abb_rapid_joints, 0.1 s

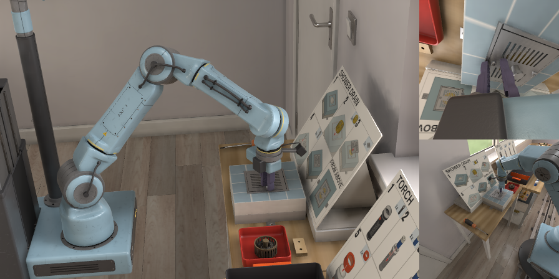R joints -20 36 -48 92 7 77 94, 579 -97 89, 0 0 -100, -50 87 0, 18. Torso joints 345. Base. Camera 404 -1583 1078, 1 87 -49, 100 -5 -5
MoveAbsJ [-19.9,36.3,-47.6,91.6,7.3,76.6,93.7], vmax, fine, tool0;
g_MoveTo 17.8;
Set_torso [344.7];
Set_base [0.0,0.0,0.0];

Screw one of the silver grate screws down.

MoveAbsJ [-15.2,34.0,-38.8,91.1,2.4,74.4,71.1], vmax, fine, tool0;
Set_base [0.0,-0.2,0.0];
